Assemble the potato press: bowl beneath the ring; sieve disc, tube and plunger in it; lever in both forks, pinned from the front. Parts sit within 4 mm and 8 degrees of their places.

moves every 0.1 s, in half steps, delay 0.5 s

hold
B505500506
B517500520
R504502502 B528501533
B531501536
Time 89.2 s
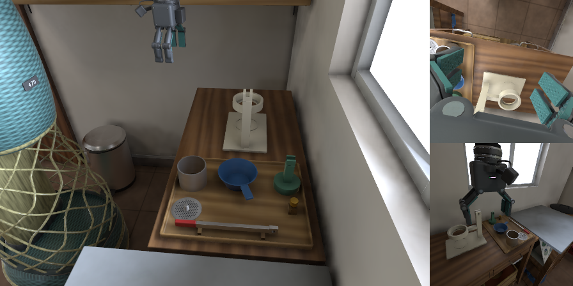C538 R465585462500600500520500598112e412506356

B523501526
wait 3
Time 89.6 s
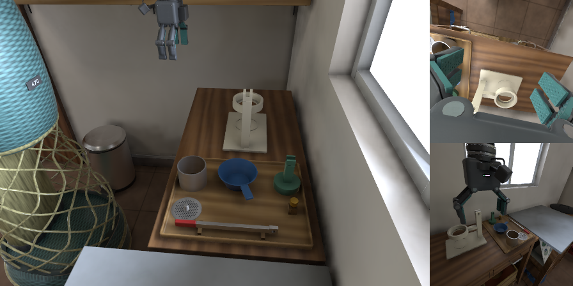C538 R471584470501600501515499599112e424505361

hold
hold
hold
hold
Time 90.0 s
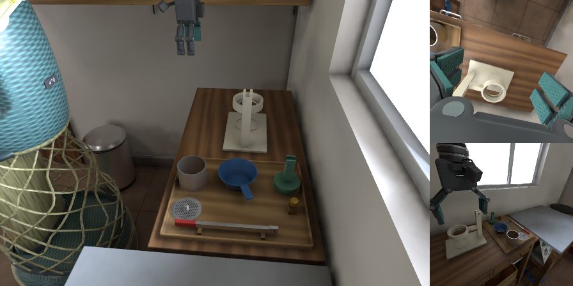C538 R476584476500600500510500600112e434506365

R500500500
hold
hold
R500508478500508500497
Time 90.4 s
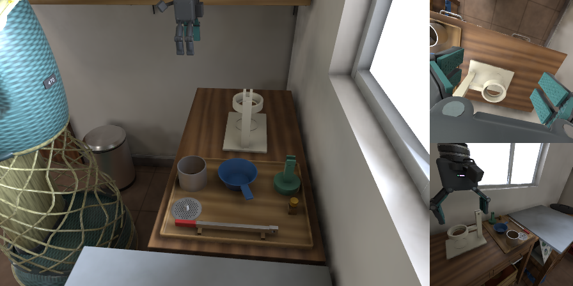C538 R477585476500600500510500599112e434506365

R505520452500516502492
R511532425502524504500
R515540411501528506495
R519540407501530506500
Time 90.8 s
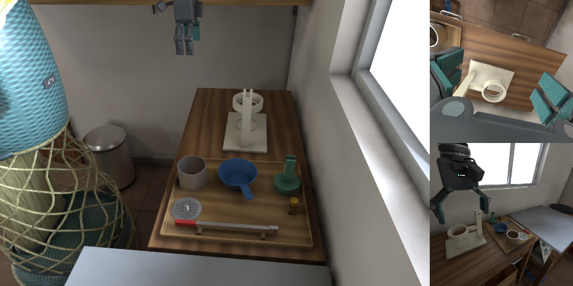C538 R477585476500600500510500599112e434506365

R521540408502532504494
R523542406502534504500
R527544408501532506494
R531544411501532506500
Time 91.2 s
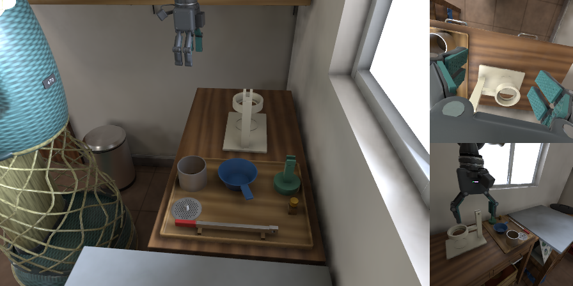C538 R479591462498600501526499596099e431509354

R535544411502532504495
R537540413502532504500
R539542413502532504494e480524458
R542544416502534504500
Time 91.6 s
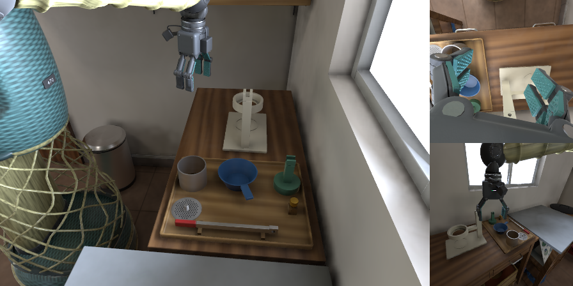C538 R484600441494600504549499587088e427515339

R546542418504532502495
R550542419504532502500
R552542419504532502494
R554544423504532502500
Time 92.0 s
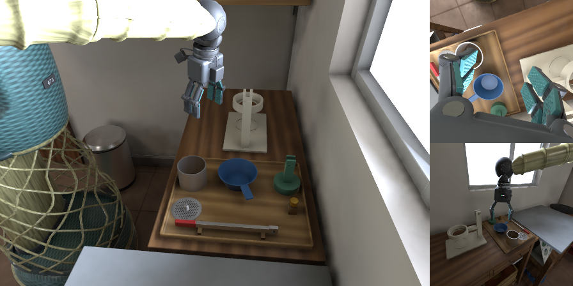C538 R492610422492599508569500573077e422521328

R558542425502532500495
R557540427502532500500
R555536433504530500500
R545530450504522500500
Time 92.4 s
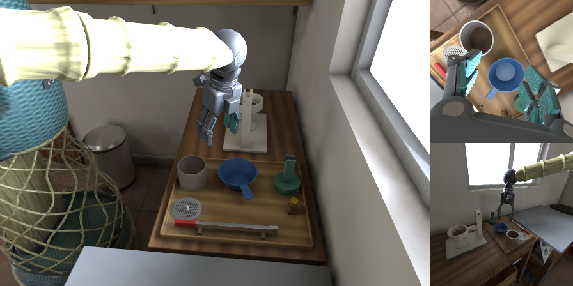C538 R503619404492599513584500554066e420529321

R533520467502514500500
R517510486500508500500
R504500496
hold
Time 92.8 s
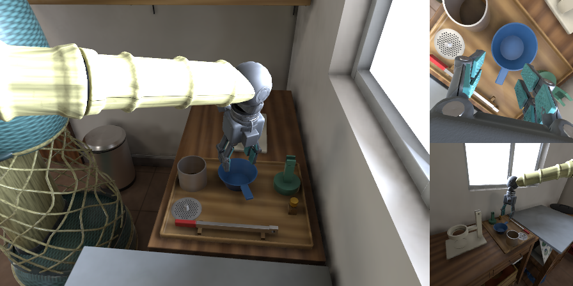C538 R515628388494598518595500532061e420536318

hold
hold
hold
R500498502
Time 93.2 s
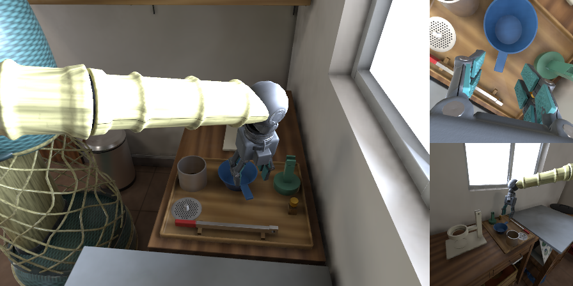C538 R520631383494598520597500526061e421539317

R500498504
hold
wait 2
R500528502500500500491
R500556504500498500483
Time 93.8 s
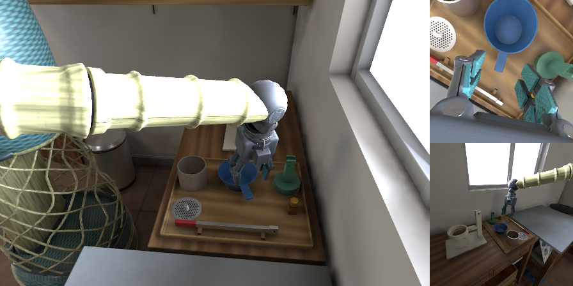C538 R519631383495598519597500526061e421539317

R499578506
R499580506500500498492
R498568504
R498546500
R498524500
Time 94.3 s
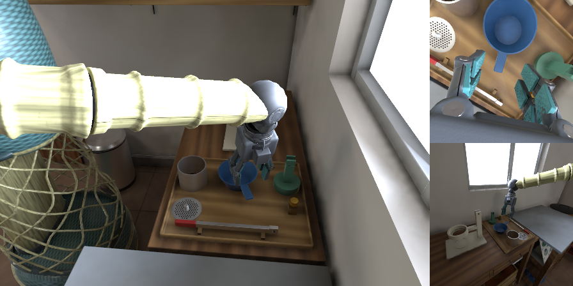C538 R519635384495598519597500526058e423542318

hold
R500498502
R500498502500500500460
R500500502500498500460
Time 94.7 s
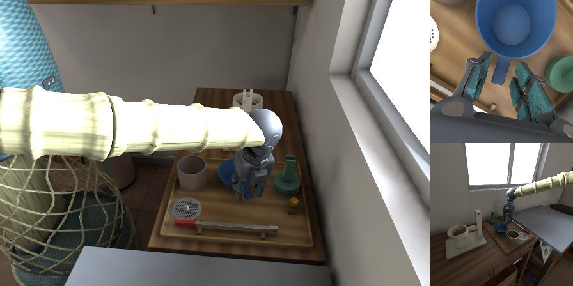C538 R519650385495598519596500526042e425548319

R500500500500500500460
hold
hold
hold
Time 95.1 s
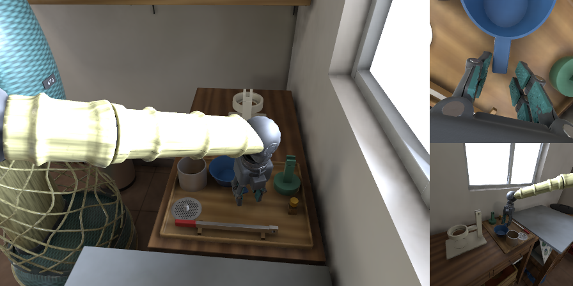C538 R519652385495598519596499526042e426549319

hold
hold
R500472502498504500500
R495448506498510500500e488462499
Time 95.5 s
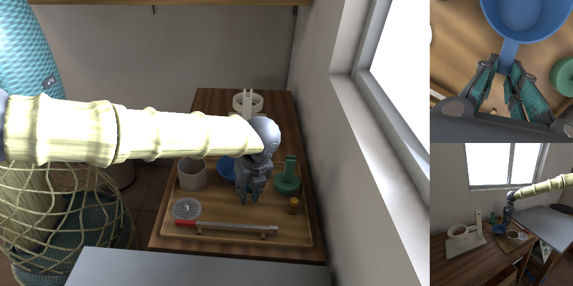C538 R519652384495598519596500526021e426549319

R476438524500524500500
R455448544502536502500
R438462560502544502500
R428474573502546500500
R426482581500546500500
R428482583502546502500
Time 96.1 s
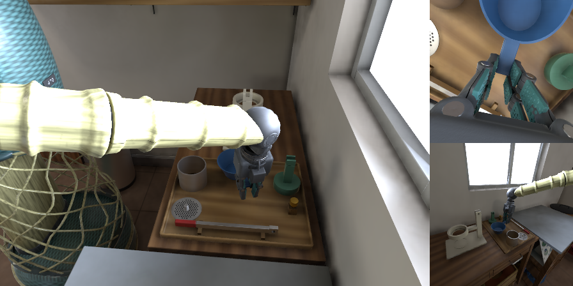C538 R517644386497598519599499517021e423542318

R429486585502546502500
R431490588502548502500
R437492590500548500500e515426572
R441496593500548500500e519422588
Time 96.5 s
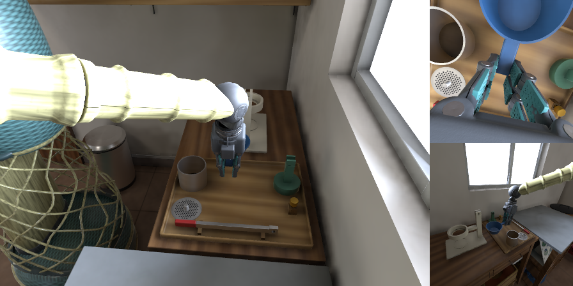C538 R503638402504598519599499483021e419530319

R444500599502550500500
R450504600502550500500
R460510601502548500500
R468516603502548500500
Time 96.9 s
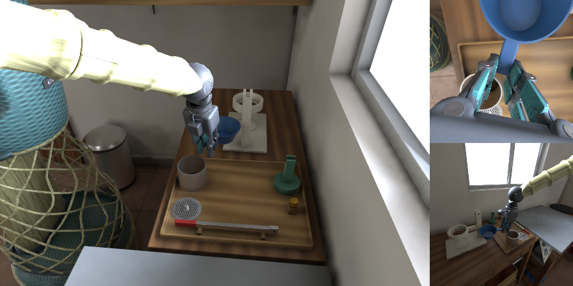C538 R488636420510598517586499449021e420515330

R477522606500550500500
R490526605500550500500
R516524600502554500500e526492649
R543520591502558498500e523508633
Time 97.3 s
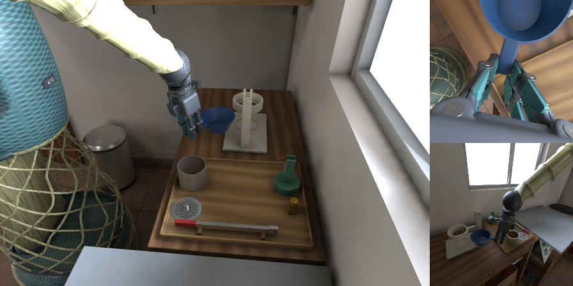C538 R478637442516598512562500422021e426500356

R571514575500556498500
R589510555500552498500
R595502535502536498500
R590500525502518498500
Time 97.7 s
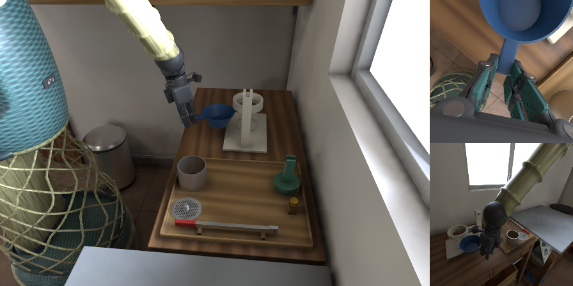C538 R476643464518598505527500404021e433495389

R575498515500508496500
R555498509
R530496505
hold
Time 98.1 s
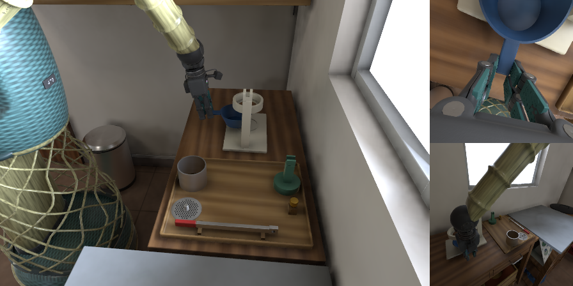C538 R493645477518598498491500400021e440503405

R500498498
hold
hold
hold
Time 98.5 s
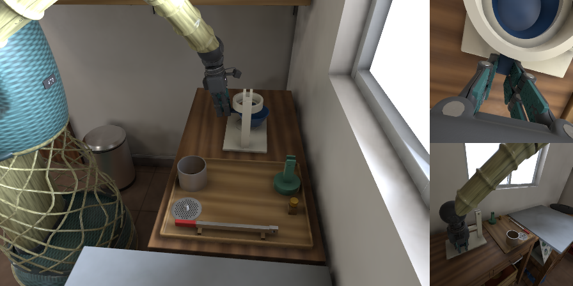C538 R506645480519598497487500401021e444510406

hold
R500500498
hold
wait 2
R496510500
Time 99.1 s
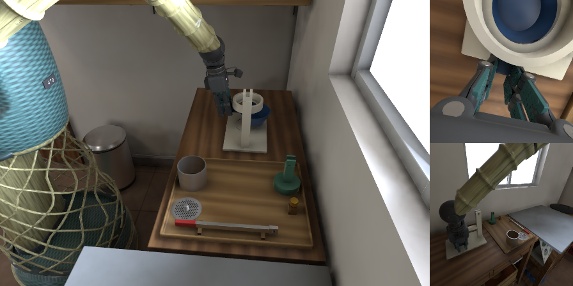C538 R506645480520598497487500401021e444510406

R496520500500498498500
R498522500
R498516500
hold
R500502500
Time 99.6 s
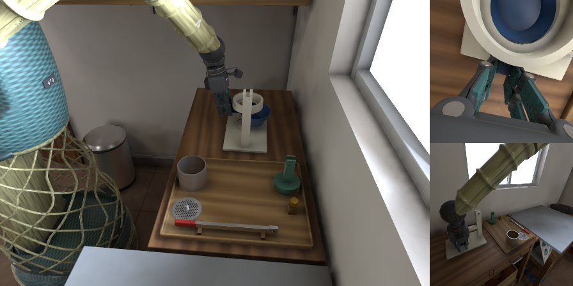C538 R506645480520598498487500401021e444510406

hold
hold
R498502500500500502519
hold
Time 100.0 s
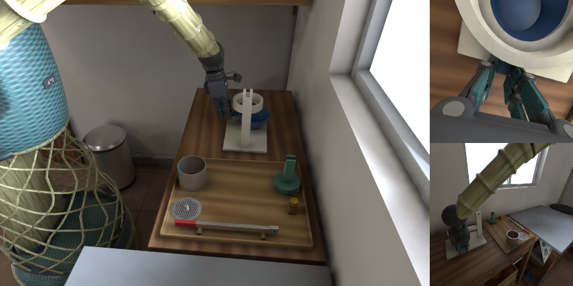C538 R505649480521598498488500401021e445511407

hold
hold
R500498500
hold
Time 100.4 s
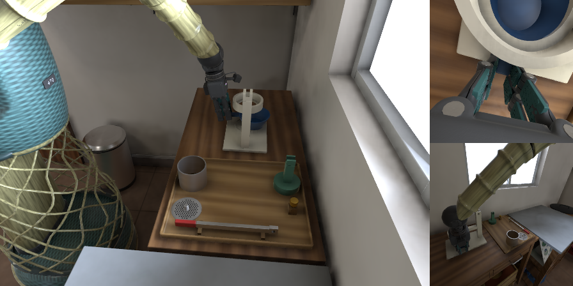C538 R505650480521598498488500401021e445511407

hold
R506502501499500494500
R512506499497500486500e486478541
R514506499498500482500e483474553
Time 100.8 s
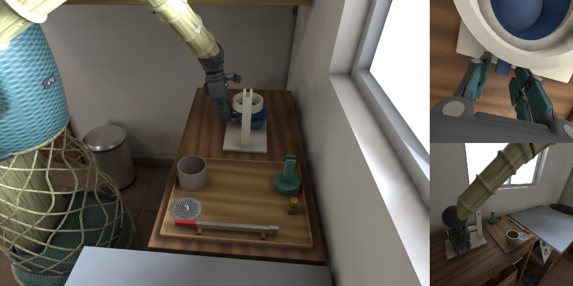C538 R505650479520598498488500401040e445512407

R512506499498500484500e481476552
R512504497498500484500
R510504497499500486500
hold
hold
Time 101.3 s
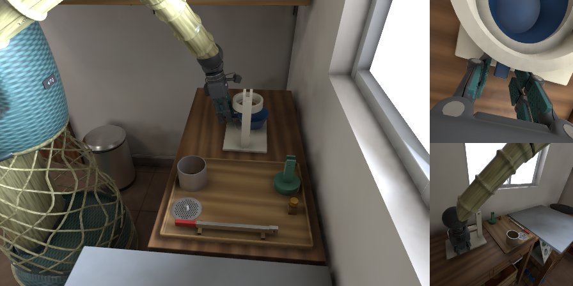C538 R507651479526596497488500401040e443509414

R500502500
R500502502500500500460
R500500502
hold
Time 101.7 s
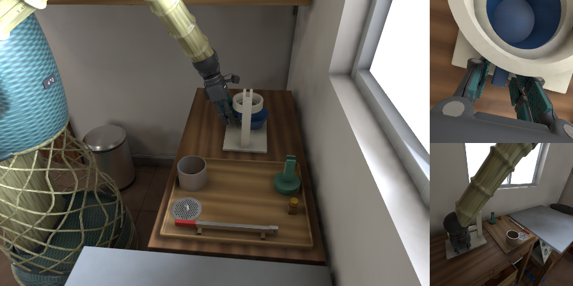C538 R509652479536593496488500401040e440505422

hold
hold
hold
hold
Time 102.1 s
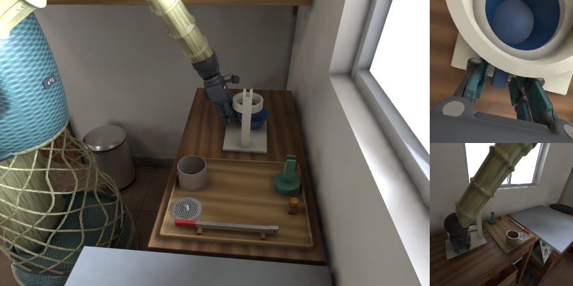C538 R509652479537593496488500401034e440505422

hold
R492488501501500506500
R482478502501500514500
R476478502502498516500
R474484503502498516500
R483490504501500510500
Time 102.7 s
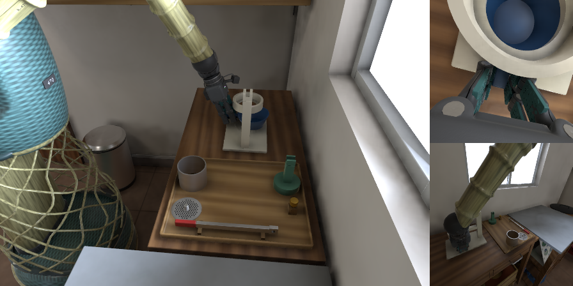C538 R510652479536593496488500401021e440505422

hold
hold
hold
R498504500
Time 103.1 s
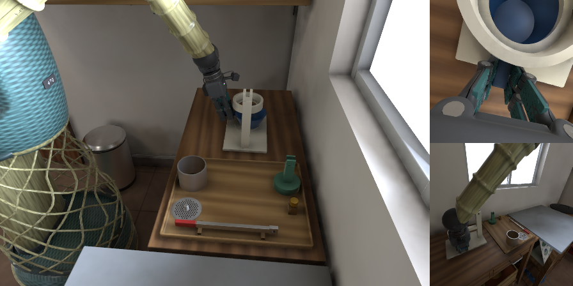C538 R505648479527596497489500401021e442507412

R498510500
R500512500
R500508500
hold
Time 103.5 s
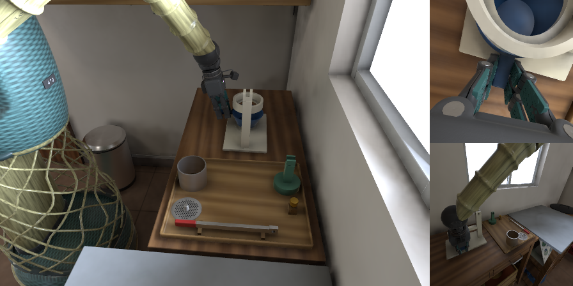C538 R504648480524597497489500401021e442507410

hold
hold
R500502500500500500519
hold
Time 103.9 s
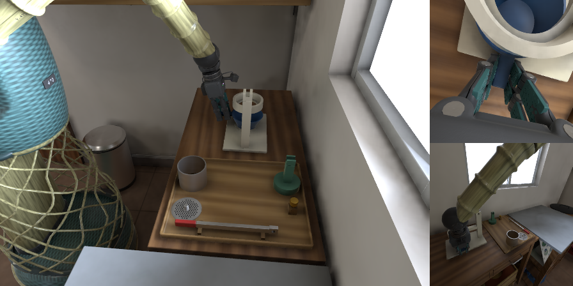C538 R504650480525597497489500401021e443508412

hold
hold
hold
hold
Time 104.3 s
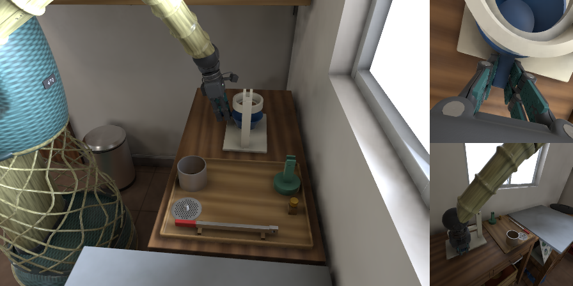C538 R504650480525597497489500401025e443508412

R494472501
R486448499
R480440482500496502500
R478452462501494506504
R479470430501494508500
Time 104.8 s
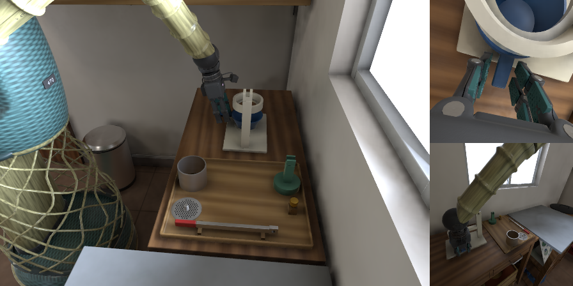C538 R504650480525597497489500401040e443508412

R475486403501494508504e483482408
R473494391499492508500
R473498391499492508500
R475500391499492508500
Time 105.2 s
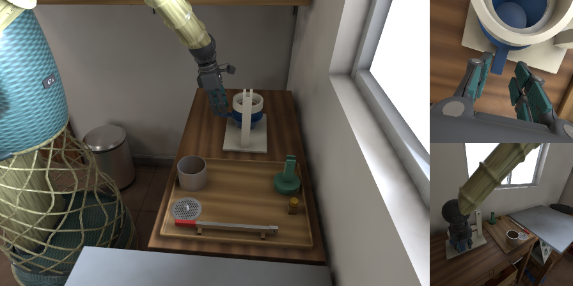C538 R500639476523597498491500400042e439501403

R475498389499494508504
R475496391499494508500
R475498391499492508500
R475500391499492508500e459508404
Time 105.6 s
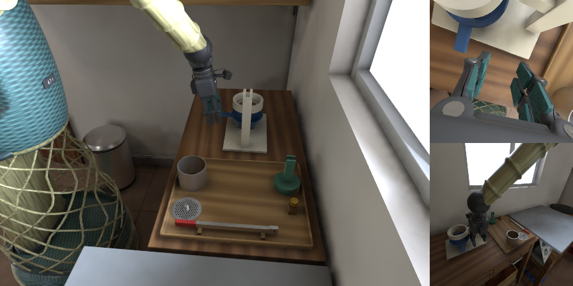C538 R495637454518598499497500400046e434498382

R475498389499494508505e455508407
R474496393499494508500e453510409
R476496393497492508500
R474500393497492508500
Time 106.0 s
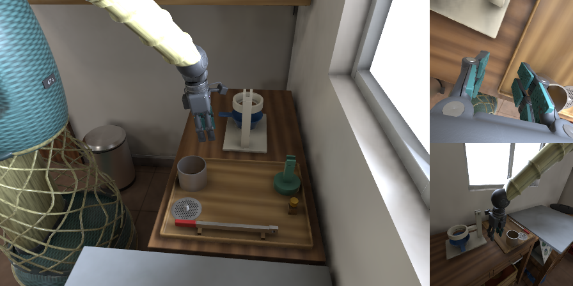C538 R489637430513599501502500400050e427499359

R475500391499494508504
R478502397499494508500
R479512407497492508500
R486526436497494506500
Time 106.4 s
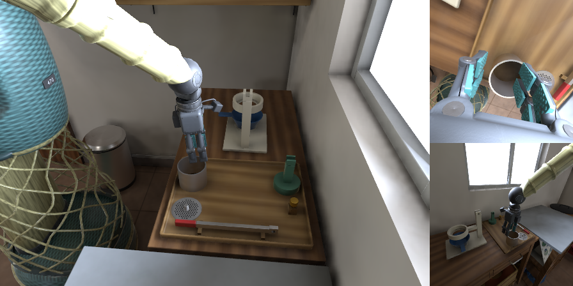C538 R484636406508600501508500400055e416501339

R493532467498496504500
R499522490
R500508498
hold
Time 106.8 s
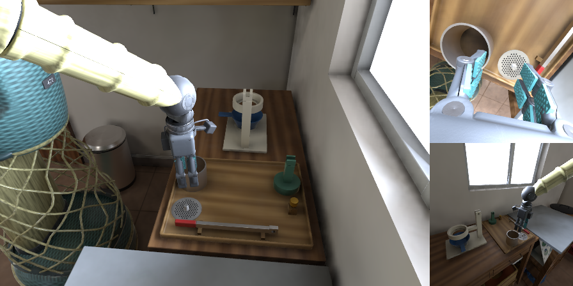C538 R478637384502600501513501401059e405506321

hold
R500500502
hold
R500500504
